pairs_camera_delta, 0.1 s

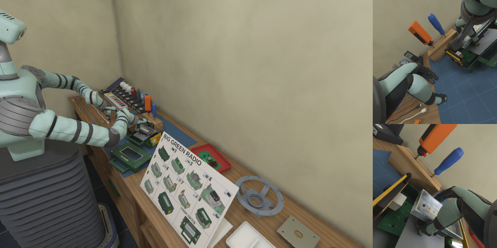R -278 38 1234, 11 78 61, 75 -47 46, 69, tips 12 -3 105, 18 77 105, 4 80 106. L -481 -34 1217, -4 86 51, -60 39 -70, 38, tips 12 -14 105, 18 -65 106, 3 -64 105. Base. Camera 738, 4 -86 -51

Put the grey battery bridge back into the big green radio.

R: position x=-1 y=+2 z=+0 rotation rx=-0.8 ry=-0.1 rz=+0.0 grip=-15 thumb thumb_x=+1 thumb_y=+26 thumb_z=+1 index index_x=-1 index_y=-21 index_z=-1 middle middle_x=+0 middle_y=-11 middle_z=+0 | L: position x=+0 y=+0 z=+0 grip=+1 thumb thumb_x=+0 thumb_y=+0 thumb_z=+0 | base forward=+0 left=+0 turn_left=+0.0
